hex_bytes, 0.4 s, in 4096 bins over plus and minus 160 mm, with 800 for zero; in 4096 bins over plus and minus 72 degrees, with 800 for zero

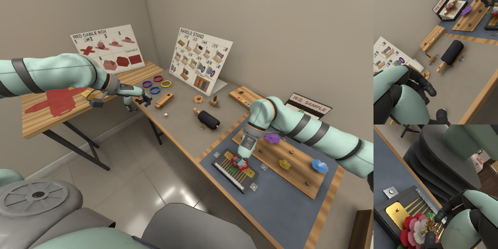R 177 463 184, 1 100 -4, -65 -2 -76, 9, tips 14 23 90, 15 54 92, 5 37 58. L -189 324 339, 0 100 -1, -86 0 -51, 15, tips 14 -20 90, 14 -58 92, 5 -37 62. Base. Camera 1317, -5 79 62, 100 6 0

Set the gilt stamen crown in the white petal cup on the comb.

7F57F688E7E681F80EE9B8008008008008008008008008007FC801802800800800D07800800800800800800800800800800800800
